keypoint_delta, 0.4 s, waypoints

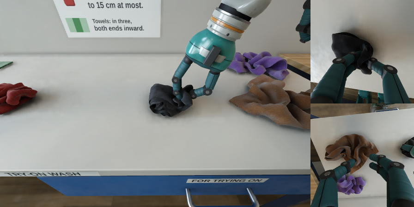R 302 47 241, 0 100 0, -100 0 3, 32, tips 0 -25 145, 12 24 147, -12 24 146. L 72 186 259, -30 95 9, 91 31 -28, 0, tips 0 10 145, 12 -3 147, -12 -4 146. Base. Head 0 40. Camera 1048, 0 64 77, 100 0 0

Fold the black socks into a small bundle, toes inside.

Rt500500500i500500500m500500500 L498500498507502498506503498t500477487i500518490m500518490 B500499500
